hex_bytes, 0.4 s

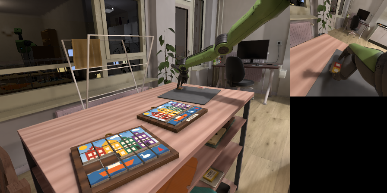R 262 297 1263, -23 95 20, 55 -4 83, 34, tips 15 13 124, 15 80 125, 7 44 74, -10 40 66. Base. Camera 335, -1 29 96, 100 5 0

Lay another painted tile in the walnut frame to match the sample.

7C87FB89C85E8387E0CB87FE86880080079E800800800800800800800800800800
